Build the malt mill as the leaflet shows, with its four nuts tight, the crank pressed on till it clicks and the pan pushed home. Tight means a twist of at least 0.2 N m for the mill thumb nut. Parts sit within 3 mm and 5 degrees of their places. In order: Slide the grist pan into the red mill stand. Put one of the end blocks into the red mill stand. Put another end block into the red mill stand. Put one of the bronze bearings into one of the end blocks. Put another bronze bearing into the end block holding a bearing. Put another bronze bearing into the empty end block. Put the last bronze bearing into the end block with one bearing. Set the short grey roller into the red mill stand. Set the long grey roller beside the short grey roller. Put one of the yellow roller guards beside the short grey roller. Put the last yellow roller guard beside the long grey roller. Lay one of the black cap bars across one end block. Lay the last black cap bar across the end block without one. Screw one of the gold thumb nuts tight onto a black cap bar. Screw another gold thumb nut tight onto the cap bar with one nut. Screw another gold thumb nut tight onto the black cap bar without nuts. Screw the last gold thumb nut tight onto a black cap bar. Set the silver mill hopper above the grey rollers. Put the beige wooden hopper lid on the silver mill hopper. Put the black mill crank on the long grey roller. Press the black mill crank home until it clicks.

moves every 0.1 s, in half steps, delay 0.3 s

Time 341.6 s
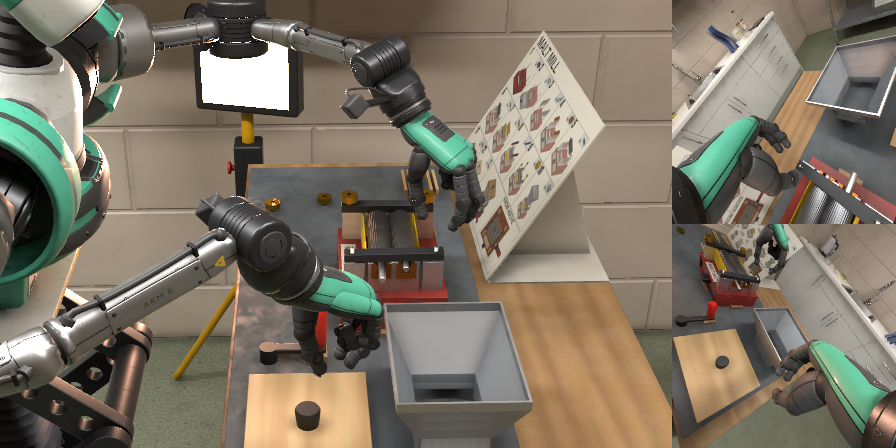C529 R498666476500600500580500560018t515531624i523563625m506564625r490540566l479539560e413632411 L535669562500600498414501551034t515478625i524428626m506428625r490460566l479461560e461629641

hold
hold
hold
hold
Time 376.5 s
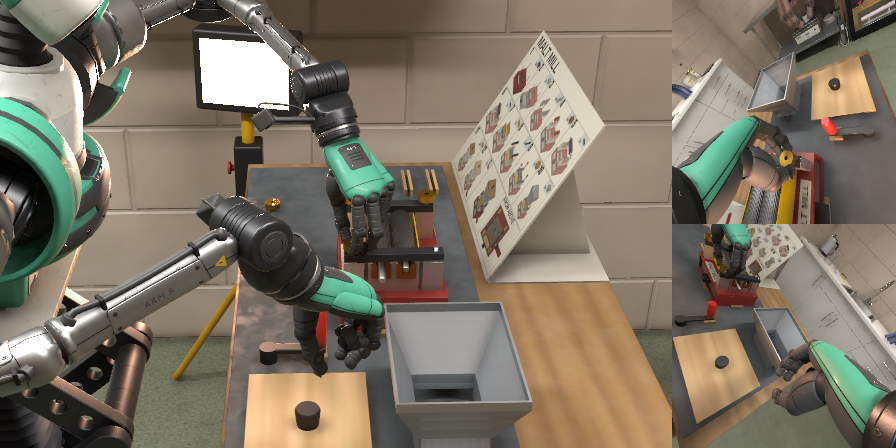C529 R498666476500600500580500560018t515531624i523563625m506564625r490540566l479539560e413631411 L505679561501600499452501588016t514468624i524436626m506438625r490458557l478459551e449617653

L496500498500624500500
L494498498500626498500
L494498498500626498500e568498410
L494498500502624498500t502481494i499510497m500507497r500499500e563482406
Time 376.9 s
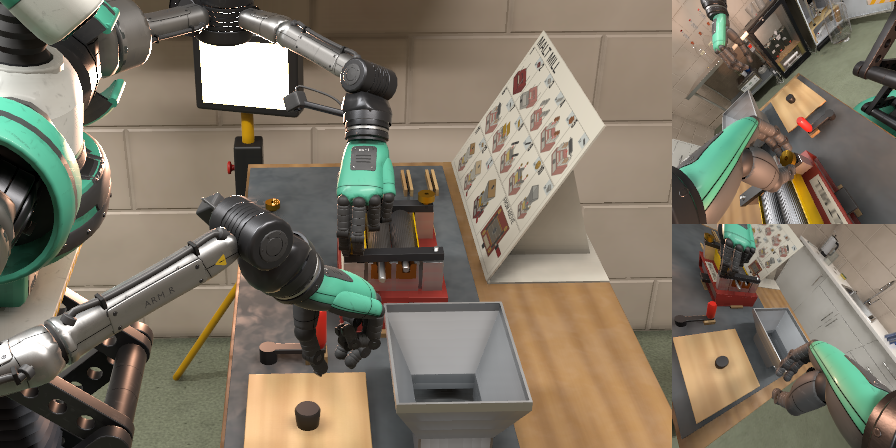C529 R498666476500600500580500560018t515531624i523563625m506564625r490540566l479539560e413631411 L506679561501600499518501598016t515469624i523436625m505439625r490458556l478458551e457626646

L496498500504606498500t501492498i500504499m500502499
L496498500504582500500t500499500i500499500m500499500r500501500
L496498502502548500500t500501500i500498500m500498500r500501500
L498498502502520500500i500498500m500497500
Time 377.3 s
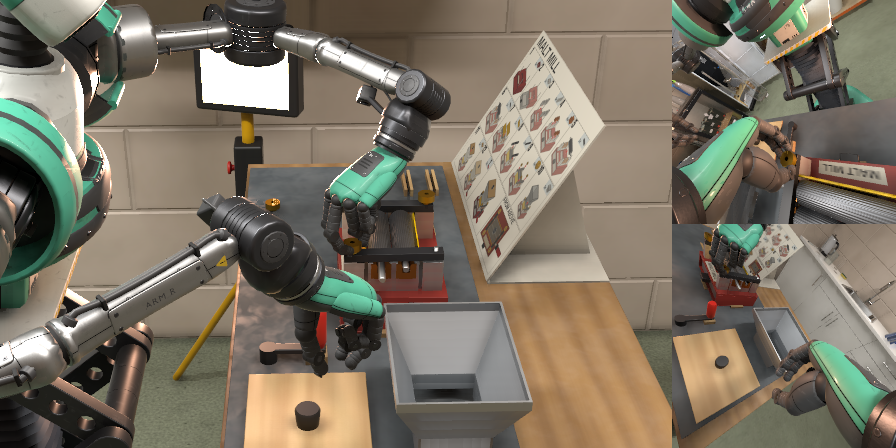C529 R498666476500600500580500560018t515531624i523563625m506564625r490540566l479539560e413632411 L505679561501600497587500549016t515470624i523437625m506439625r490458556l478458551e470627628

Lt499500499i500497500m500497500
Lt499502499i500495500m500495500
Lt499504499i500496500m500494500r500502503l500501501
Lr500501506l501502505
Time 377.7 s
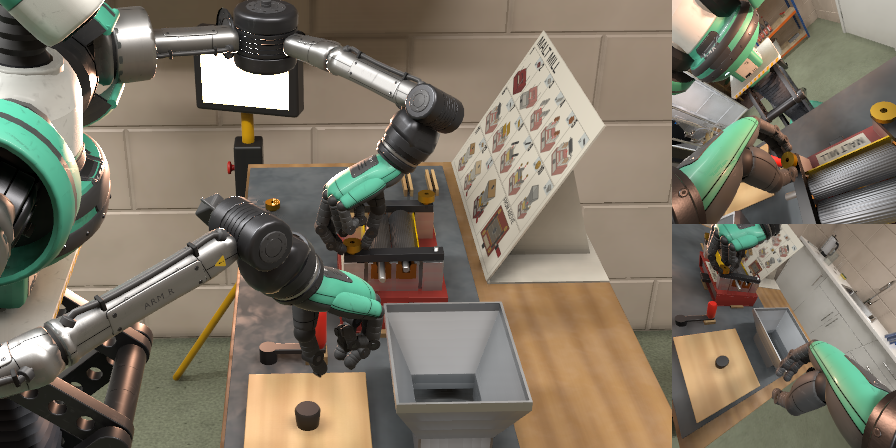C529 R498666476500600500580500560018t515531624i523563625m506564625r490540566l479539560e413632411 L505679561500600497599500512022t516473625i523435625m506438625r490458556l478458551e473627620

L498500502502496498500t500502500m501497500r500501505l500501504
L500500502500476500500l501501506e493494518
L500500502500450500500r500500502
L500500502500416502500r500500502l501501504
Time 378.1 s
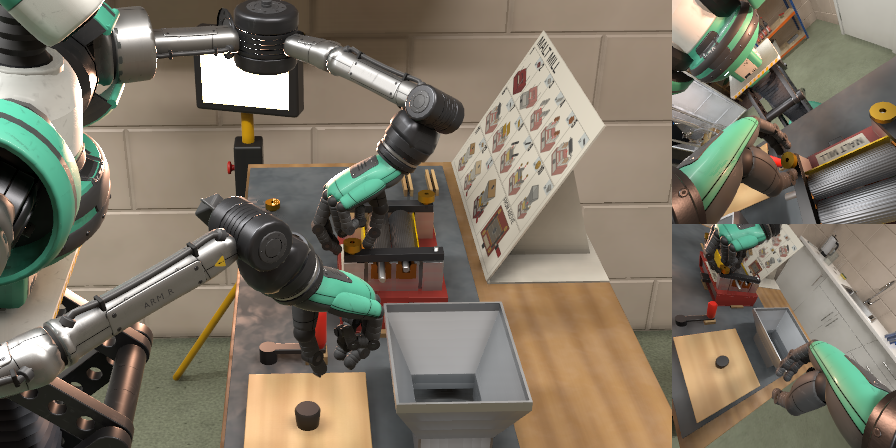C529 R498666476500600500580500560018t515531624i523563625m506564625r490540566l479539560e413632411 L505679561500600498599500512030t515476624i524430625m506431625r490460559l478459552e473627619

L498500500500390502500t500499500r500500502l500500502e452504585
L500498502498376502500r500500502l500500501
L500498502498374500500r500500502
L498498502498374502500e424486583
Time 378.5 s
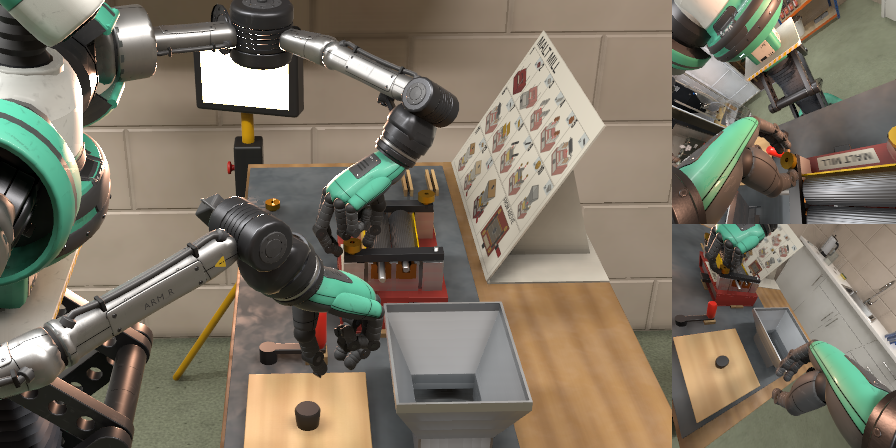C529 R498666476500600500580500560018t515531624i523563625m506564625r490540566l479539560e413632411 L505679561501600499590499543032t515477624i524430625m507430625r490460563l479461558e470627626

L498498500498378502500
L498496498498390500500
L498500498498404500500e455472537
L500498500498412500500
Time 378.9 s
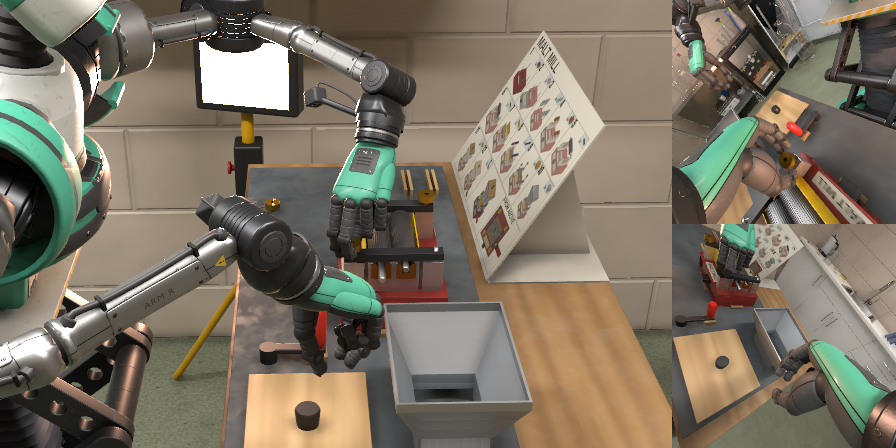C529 R498666476500600500580500560018t515531624i523563625m506564625r490540566l479539560e413632411 L505680561501600500524500597031t515476624i523430625m507430625r490460565l479461559e458626645

L500500500498416500500
L498498498498416500500e491516507
L498498498500412500500e508540495
L500500500502402502500
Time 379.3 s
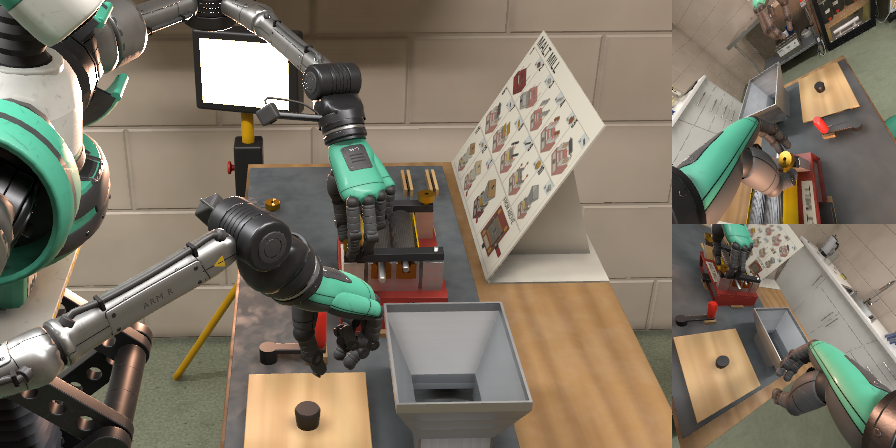C529 R498666476500600500580500560018t515531624i523563625m506564625r490540566l479539560e413632411 L505679561500600499454501589031t515476624i523430625m507430625r490460566l479461559e449620653

L502500500502394500500
L502500500502386500500
L502498498502378500500t500499500i500502500m500502500e582506419
L502498498502374502500t500496500i500505500m500504500
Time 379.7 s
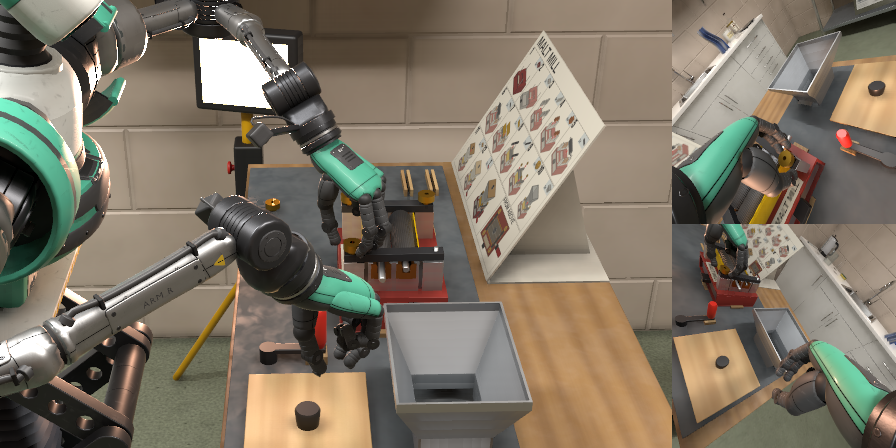C529 R498666476500600500580500560018t515531624i523563625m506564625r490540566l479539560e413631411 L505679561500600498411501545031t515476624i523430625m507430625r490460566l479461559e450624652

L500500500502376502500m500504500e575492399
L498500500502396502500i500505500m500504500e556466412
L498498500504422502500t500497500i500505500m500504500e539448428
L498498502504456502500i501500500m500499500
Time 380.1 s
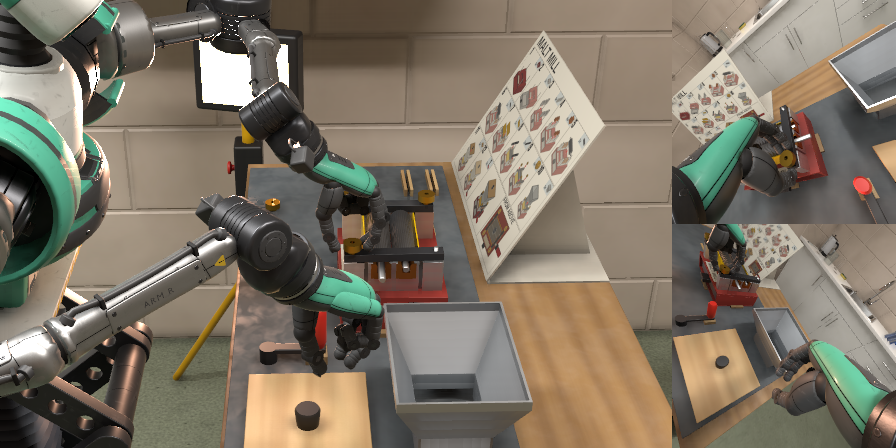C529 R498666476500600500580500560018t515531624i523563625m506564625r490540566l479539560e413631411 L505679561501600497407500464028t515475624i524432625m507432625r490460566l479461559e464626637

Lt500497501i500499500m500499500
Lt500497501
L498498500500502502500t500497499i499505499m500503499e500492496
L500500500500522500500t500492497i499508498m499506498r500500497l500500497e491466511
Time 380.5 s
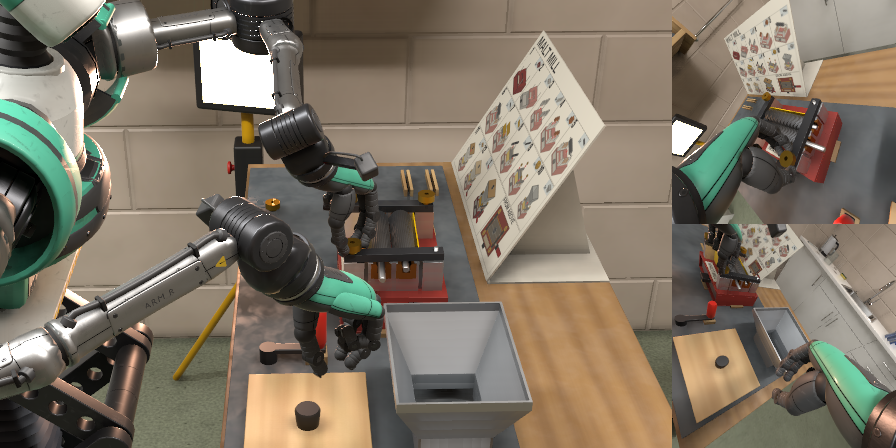C529 R498666476500600500580500560018t515531624i523563625m506564625r490540566l479539560e413632411 L505679561501600498441499419021t515471624i524436626m507435625r490460566l479461559e472620623

L500500500500548500500l501500497
L498498502500580500500t501490497i499509498m500505499r500500497e464472560
L498500502500606500500t501487497i498509498m500505499r500500497l501499498
L498500500498622498500t501485495i498510497m500506498l500500498
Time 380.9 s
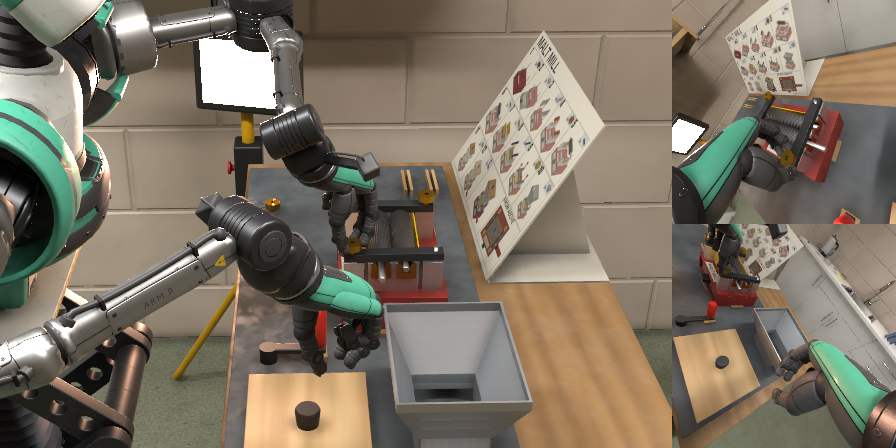C529 R498666476500600500580500560018t515531624i523563625m506564625r490540566l479539560e413632411 L505679561501600498438499422019t515470624i524436626m506436625r490460565l479461559e472617623

L498500500498626498500t501483495i498511497m500507498r500500497l500500498
L498500500498620498500t501481494i498512496m500508497r500500497l500500498
L496500498498610498500t501480493i498513496m500509497l500499498e436506558
L496500498498602498500m500509496r500499498l500499498
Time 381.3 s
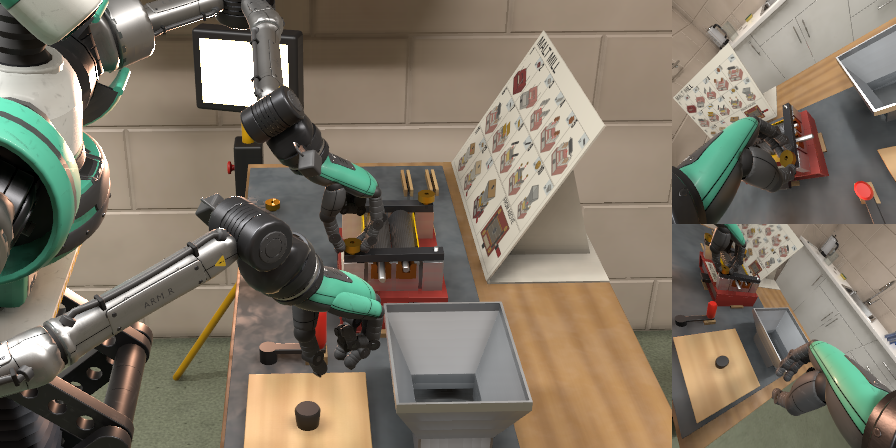C529 R498666476500600500580500560018t515531624i523563625m506564625r490540566l479539560e413631411 L505679561500600499402500479017t516469624i524437626m506437625r490460561l479460555e462614638

L498498498498592498500l500499498
L498498500498586498500t503481493m500510496
L498498500498584498500r499499499l500499499
L498498498498584498500
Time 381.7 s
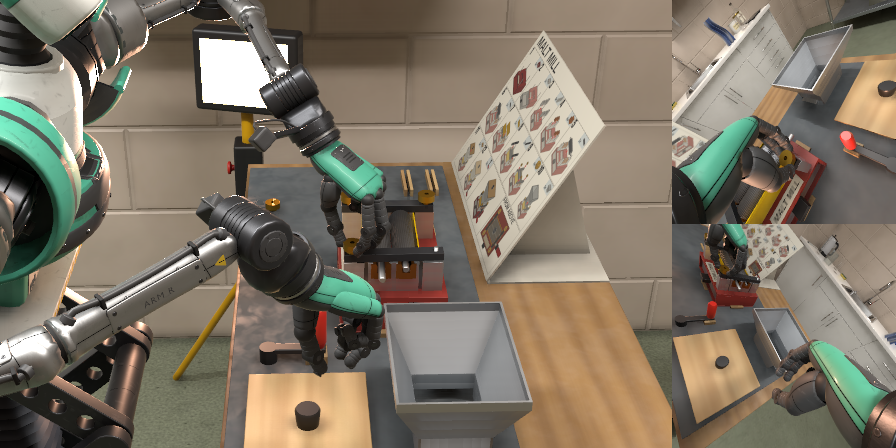C529 R498666476500600500580500560018t515531624i523563625m506564625r490540566l479539560e413631411 L505679561500600500416500555016t514468624i525438626m506437625r491460558l479460553e450615651

L498498498498584500500
L498498498500590500500t504480493r500498499
L498498498500604498500
L498498498500616498500
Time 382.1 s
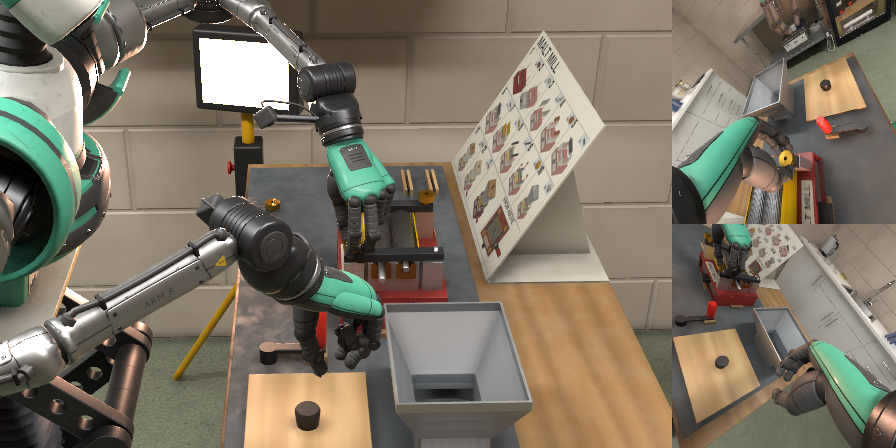C529 R498666476500600500580500560018t515531624i523563625m506564625r490540566l479539560e413631411 L505679561501600499462501592016t513468624i525438626m506437625r490459557l478458551e449618652

L498498498500624498500e571516423
L496498498500626498500
L496498498502626498500e567500404
L496498500502614498500t502488496i498506498m500504498
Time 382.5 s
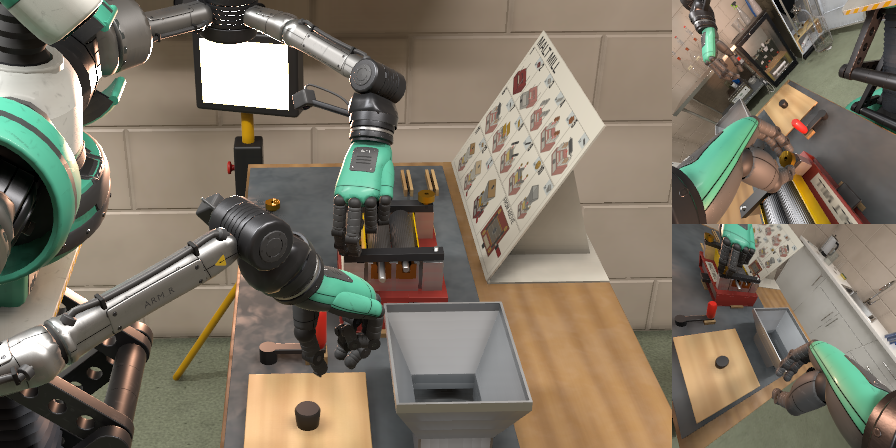C529 R498666476500600500580500560018t515531624i523563625m506564625r490540566l479539560e413631411 L505679561501600499531501595016t514469624i525439625m506437625r490457556l478458551e459624644

L498498500502592498500t500498500i500501500m500499500e537492428
L498498500502562500500t499500500i500499500m500498500
L498498500504530498500t499500500i500498500m500497500
Lt499500499i500497500m500497500
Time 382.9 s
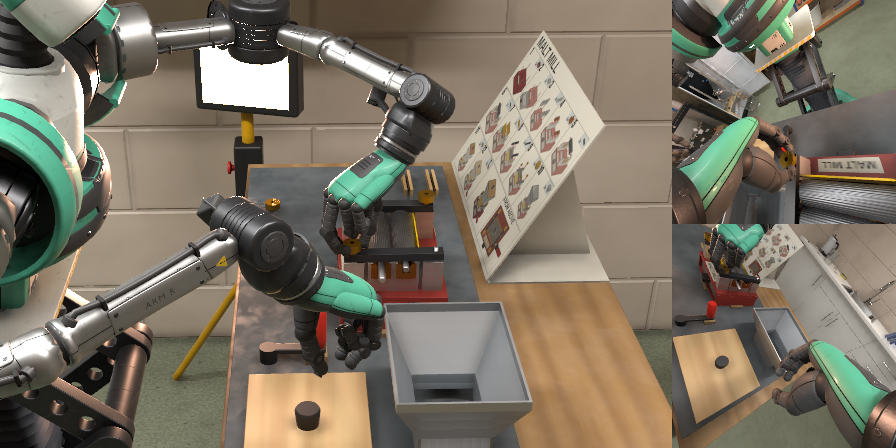C529 R498666476500600500580500560018t515531624i523563625m506564625r490540566l479539560e413632411 L505680561501600497592500538016t515470624i524439625m506439624r490457556l478458551e471626626

Lt499500499i500497500m500497500
Lt499503500i500493500m500495501r500501502l500501501
Lt499504500r500502506l500501503
L500498502500498500500r500501504l500501503
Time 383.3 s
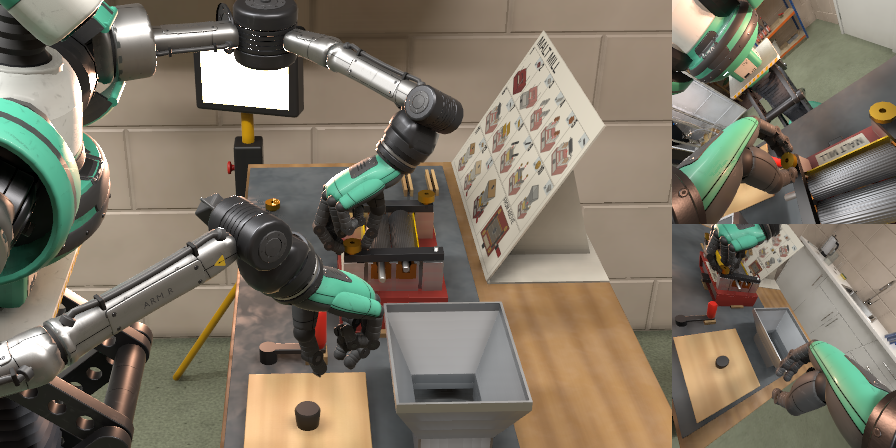C529 R498666476500600500580500560018t515531624i523563625m506564625r490540566l479539560e413632411 L505679561501600498599500511022t515474625i524437626m506435624r490457556l478458551e473625620

L500500502500480500500t500501500i499499500l501502505
L500500502500454500500t500499500m501499500r500502504l500501503
L500500502500422502500l500500503e472502558
L500498502500396502500l500500502
